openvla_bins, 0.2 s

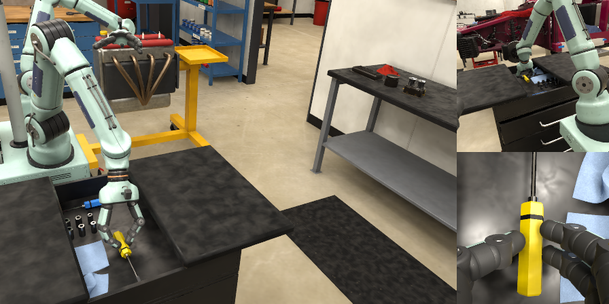R -315 262 1166, 6 100 0, -86 5 -52, 15, tips 0 -19 175, 15 16 177, -15 20 178. L -474 -455 1707, 13 55 -83, -99 0 -15, 152, tips 0 92 177, 15 -91 178, -15 -91 178. Camera 1748, 8 -87 -48

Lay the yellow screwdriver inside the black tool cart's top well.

127 131 130 128 128 128 0 128 128 128 128 128 128 128 128 128 128 128 128 128 128 128 255 128 128 128 128 128 128 128 128 128
